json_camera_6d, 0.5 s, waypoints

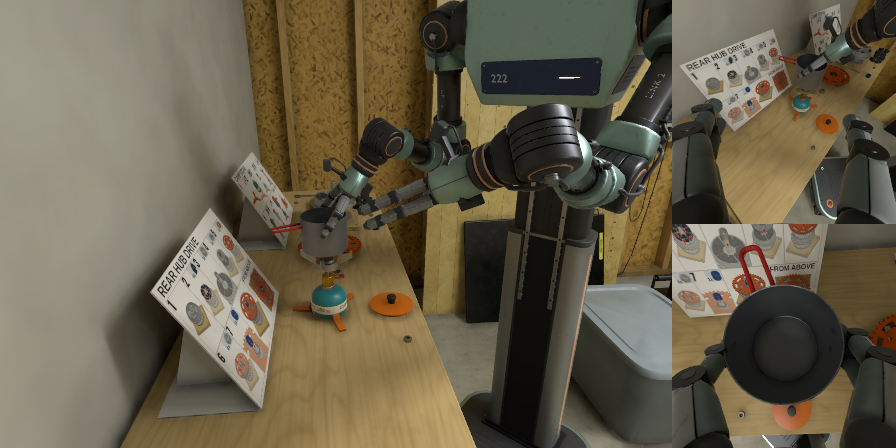R -25 -5 996, -55 78 29, -3 -36 93, 103, tips 0 -61 146, 12 58 147, -12 59 147. L 105 -32 664, -56 25 79, 74 -28 61, 126, tips 0 75 145, 12 -74 147, -12 -74 147. Base. Camera 598, -5 -93 -36
{"right": {"position": [-0.025, -0.005, 0.996], "rotation": [-0.834, -0.505, -0.222, -0.029, -0.362, 0.932], "gripper": 0.103, "thumb": [0.000, -0.061, 0.146], "index": [0.012, 0.058, 0.147], "middle": [-0.012, 0.059, 0.147]}, "left": {"position": [0.105, -0.032, 0.664], "rotation": [-0.372, -0.928, 0.030, 0.740, -0.278, 0.612], "gripper": 0.126, "thumb": [0.000, 0.075, 0.145], "index": [0.012, -0.074, 0.147], "middle": [-0.012, -0.074, 0.147]}, "base": [0.000, 0.000, 0.000]}

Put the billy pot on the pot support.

{"right": {"position": [-0.024, 0.006, 1.000], "rotation": [-0.834, -0.505, -0.222, -0.029, -0.362, 0.932], "gripper": 0.088, "thumb": [0.000, -0.039, 0.147], "index": [0.012, 0.041, 0.148], "middle": [-0.012, 0.041, 0.148]}, "left": {"position": [0.105, -0.032, 0.664], "rotation": [-0.372, -0.928, 0.030, 0.740, -0.277, 0.612], "gripper": 0.126, "thumb": [0.000, 0.075, 0.145], "index": [0.012, -0.074, 0.147], "middle": [-0.012, -0.074, 0.147]}, "base": [0.000, 0.000, 0.000]}
